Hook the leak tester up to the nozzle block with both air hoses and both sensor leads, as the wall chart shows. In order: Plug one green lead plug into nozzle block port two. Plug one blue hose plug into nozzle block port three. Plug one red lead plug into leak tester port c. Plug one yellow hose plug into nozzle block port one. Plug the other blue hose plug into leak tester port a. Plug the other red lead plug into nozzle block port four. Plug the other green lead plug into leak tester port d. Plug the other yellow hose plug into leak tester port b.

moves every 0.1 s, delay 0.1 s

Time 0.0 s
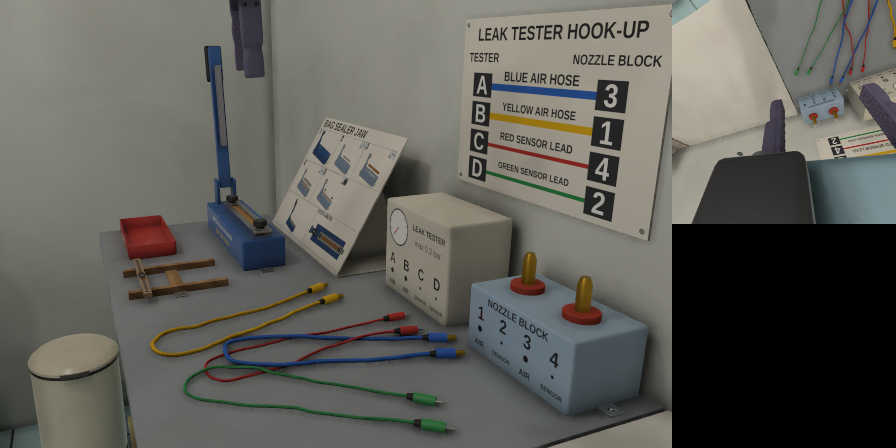C516 R479505384503600505475496597072e405489374

hold
B500505500
B500518500
B500533500
B500543500
B500543500
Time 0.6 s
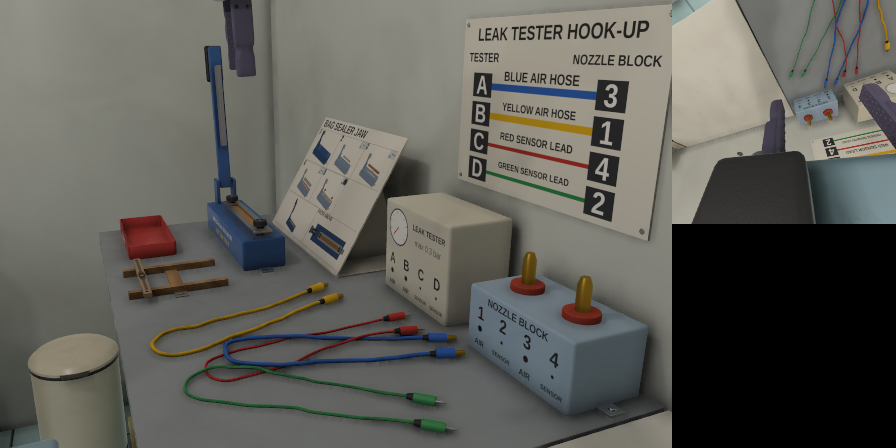C516 R476505392503600505475495597072e402489381

B500533500
B500516500
hold
hold
hold
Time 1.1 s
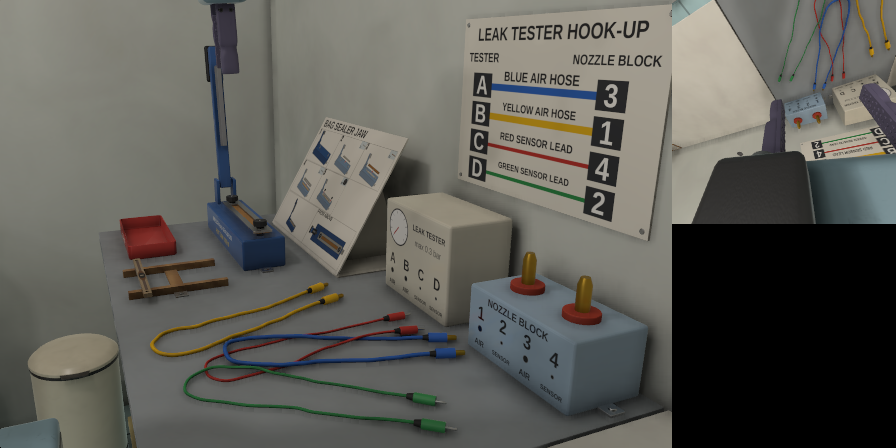C516 R471505403503600505475496597072e396489394

hold
hold
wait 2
R501502500500498500500
R503504500499495500500
R505506499498491499500
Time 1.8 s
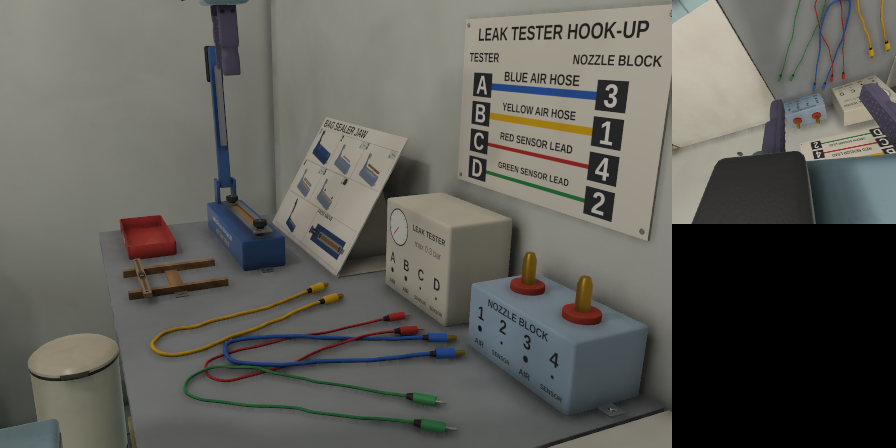C516 R471505403503600505473496596072e396489393

R507508499498488499500
R508509500498486499500
R510512500498483498500
R511514500498480498500
R512516501497478498500
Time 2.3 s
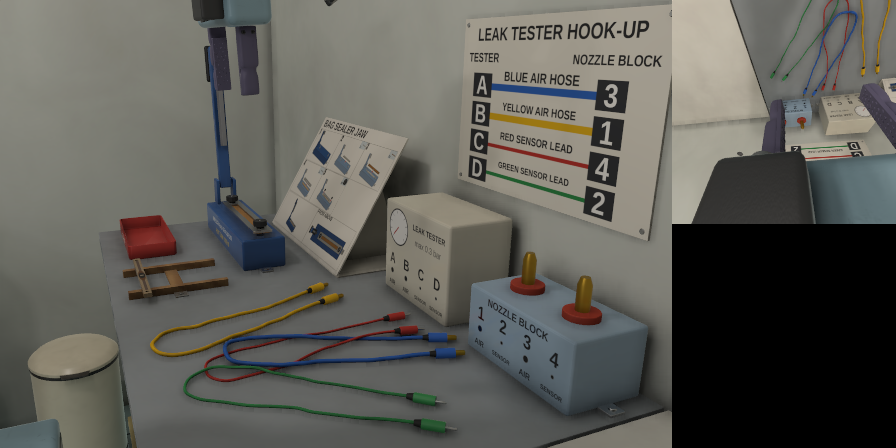C516 R476511402504600503449500586072e398489393

R514518502497475498500
R515519503497472497500
R516521503497470497500
R517523505496469496500
R518524506496468496500
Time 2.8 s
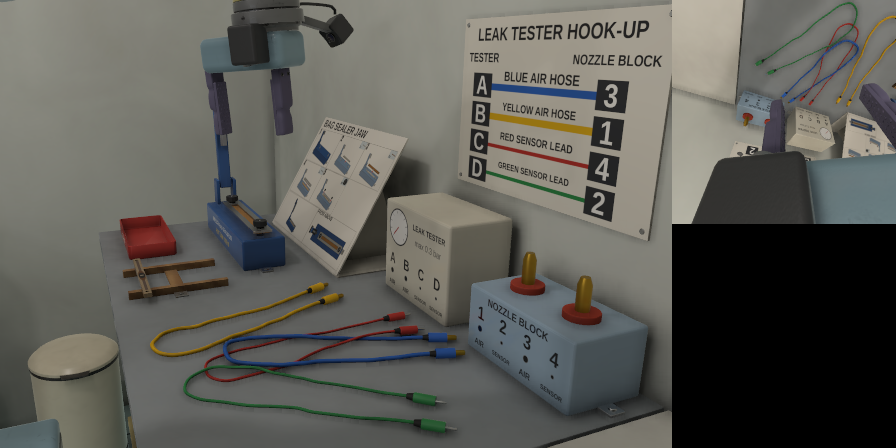C516 R484521404509600500413507550072e400490393

R518525507496466496500
R518526508496465495500
R517527510497465495500
R518528512496465494500
R517528512496465494500
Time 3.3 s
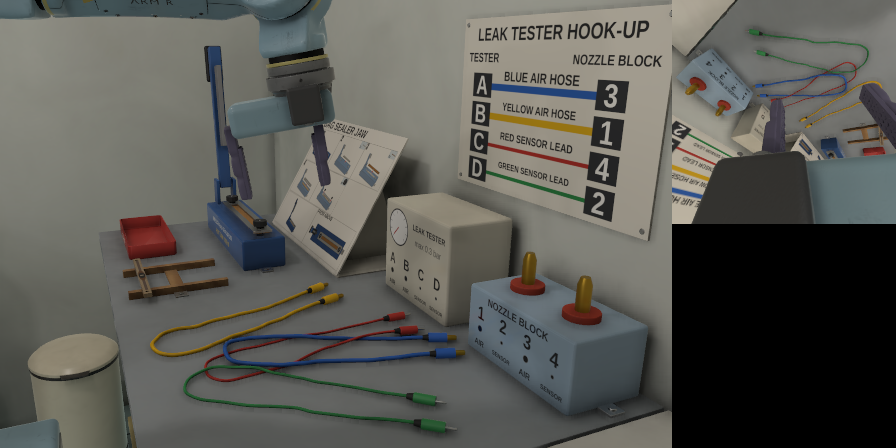C516 R493536408517599502402517486072e404490394

R515528513496465493500
R515528513495466492500
R514526514495467492500e506502504
R512526515495467492500
R511525515495468491500
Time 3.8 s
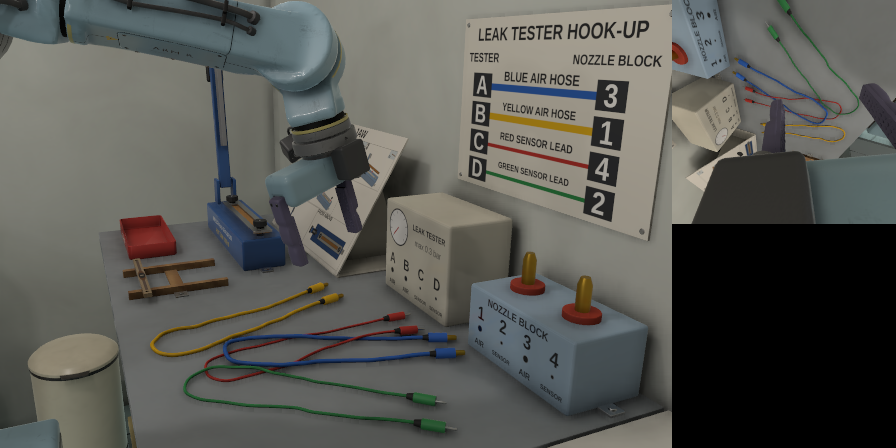C516 R502551416528596508434525429072e408492394

R510524513494470491500
R508523513494472490500
R507522513494474490500
R506520512494476490500e505501504
R505518511494477491500e504501505
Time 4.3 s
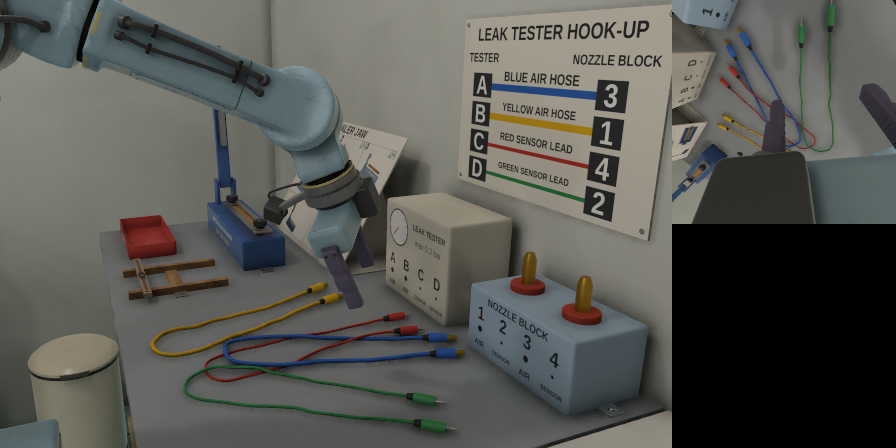C516 R506564423538591516486523404072e412493394

R503516510494479491500
R503516508494481491500
R503514508494484492500
R502512507495486493500
R501510506495487494500e502501503
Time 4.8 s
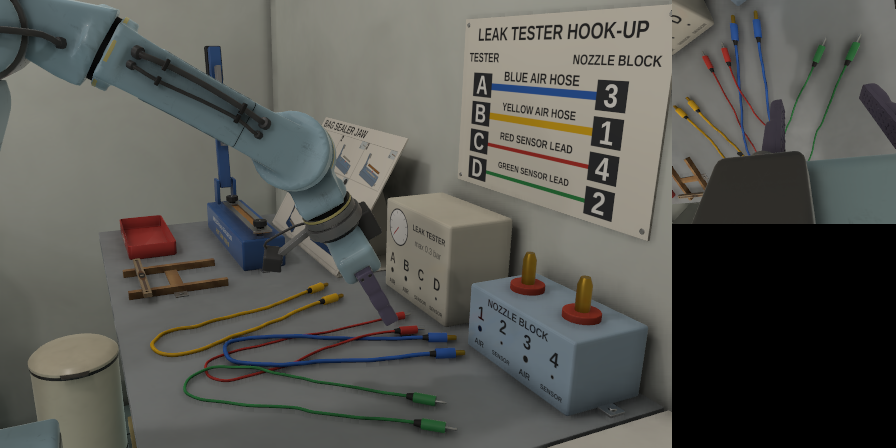C516 R508572428545587521524511404072e414493395

R501508505496489494500e501500504
R500507505496491495500
R501506502497494496500
R500505502498495497500
R500503501
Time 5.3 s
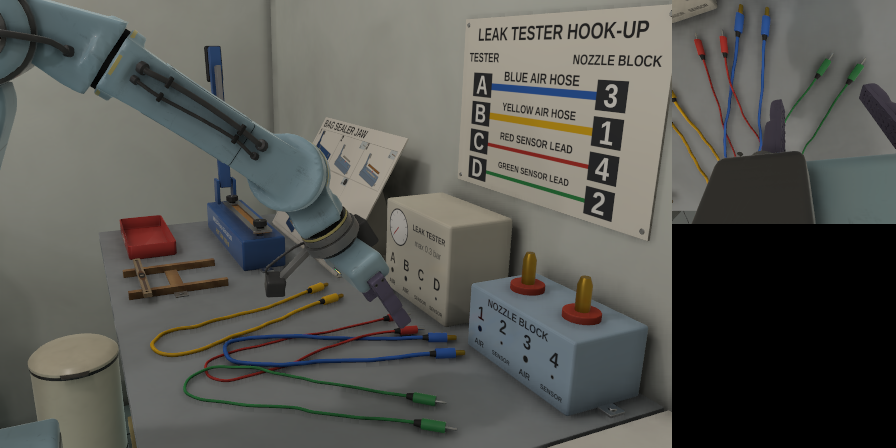C516 R509576430550584523541501409072e416494396

hold
hold
R500500500
R500500500500500500460
R501501500500502500460
R502503499500505500460
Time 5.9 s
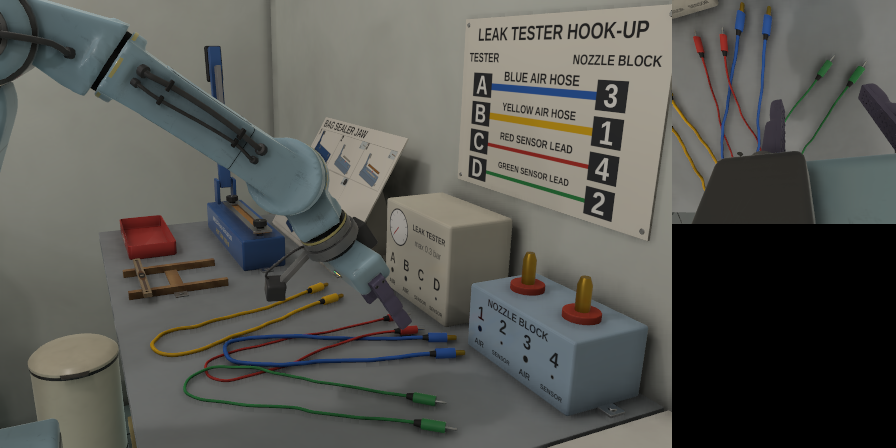C516 R509577431550583523542500409068e416494396

R504507498500509500464
R505510496500514500500
R506511496500517500500
R507511496500518500500
R507512495499518501500
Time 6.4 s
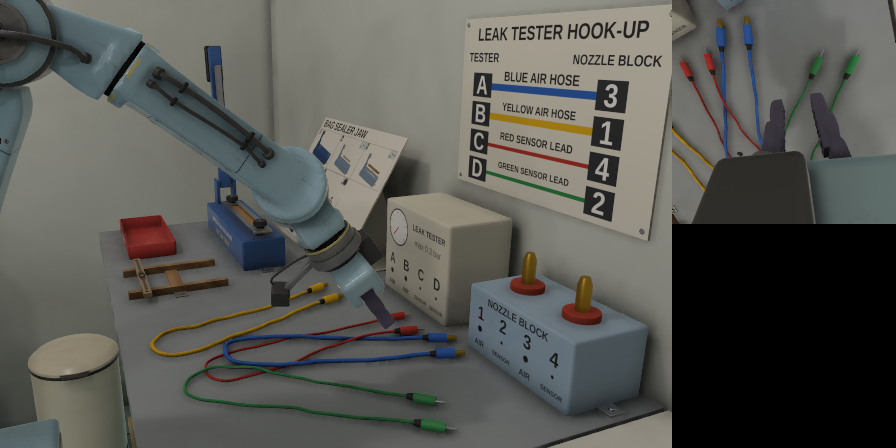C516 R511581429554583512520501402026e417495402

R507512495499518501500
R506512495500518500500
R506513496500518500500
R506512496500518500500
R506511496500517500500
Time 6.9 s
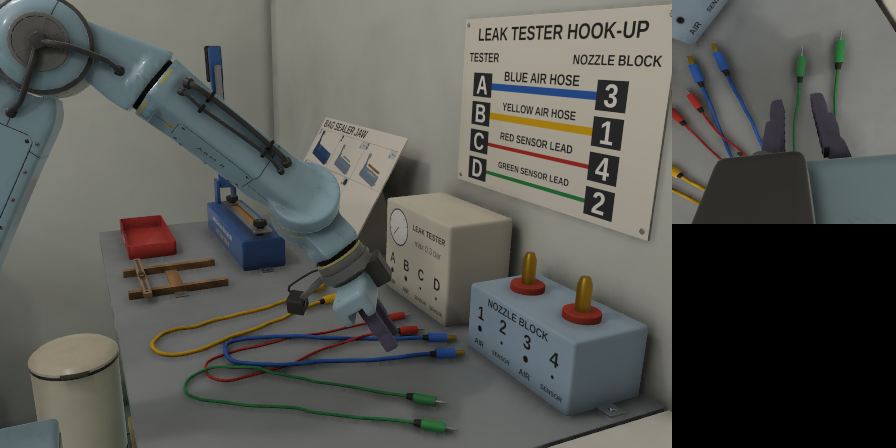C516 R515588426554584493486500401026e421498416

R505509496500514500500
R503507498500510500500
R502504499500506500500
R501501499
hold
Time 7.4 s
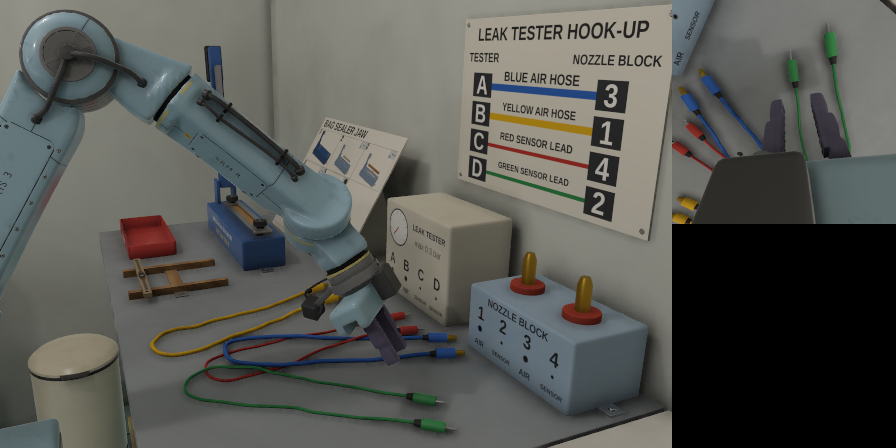C516 R517592425551584483467501406026e424503425

hold
R500501500
R503506499500500501500
R507512497
R511518496
R512521495
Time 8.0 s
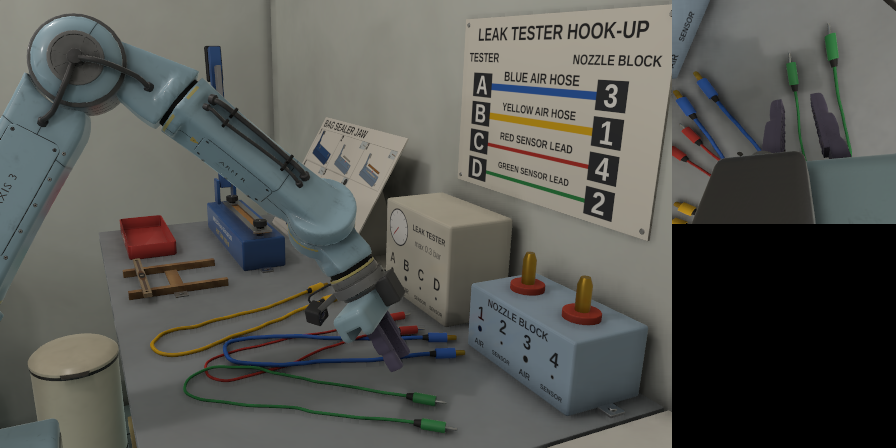C516 R518595424550585483467500406026e426504426

R512520496
R510517496
R508513497
R507511498
R504506499
